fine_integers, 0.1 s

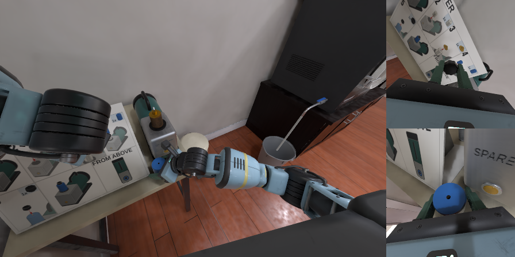R 498 67 790, 39 67 -63, 86 -51 -1, 67. L 471 197 1039, 58 46 -67, 80 -46 38, 30. Base. Head -12 46. Camera 195 -17 1305, 68 -14 -72, -21 -98 0
49805,6696,78969,-21747,-12380,-10323,6670,47147,19710,103926,-23264,-16114,-12469,3028,0,0,0,-2092,8028

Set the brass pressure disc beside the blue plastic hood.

49931,6637,78968,-21798,-12355,-10357,7581,47147,19712,103929,-23264,-16113,-12469,2062,0,0,0,-2104,8009
